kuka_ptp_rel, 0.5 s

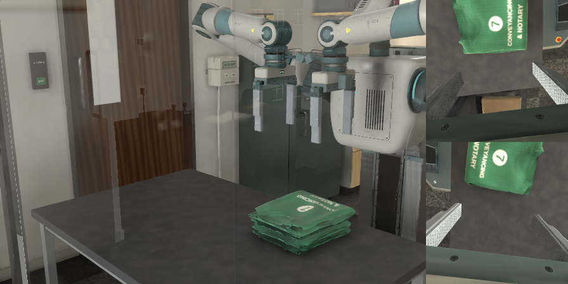R joints 125 31 -101 123 119 -81 -3, 439 -101 318, 0 0 -100, 100 0 0, 128. L joints 125 31 -102 123 119 -81 -3, 441 100 318, 0 1 -100, -100 0 0, 128. Torso joints 665. Base. Camera 1522 846 610, -64 -73 -23, -75 67 -2

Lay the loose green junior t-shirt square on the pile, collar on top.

END
